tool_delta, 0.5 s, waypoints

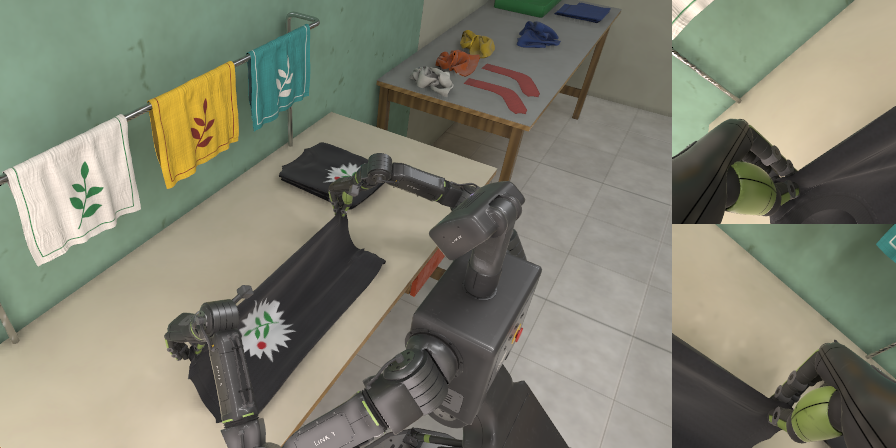R 44 1033 1321, -3 100 2, -84 -4 54, 0, tips 15 37 125, 21 51 126, 7 51 126, -13 47 122, -28 49 109. L -289 1030 803, -4 100 2, 84 4 -54, 0, tips 16 -39 125, 22 -53 126, 2 -50 125, -13 -47 122, -28 -49 109. Base. Camera 1968, 2 63 77, 100 -3 0

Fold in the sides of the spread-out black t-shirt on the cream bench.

R499546544508500500500t505541478i498476488m498489494r500501500l500500500 L499453545493500500500t504460477i496525488m503510494r500499500l500499500 B500500500
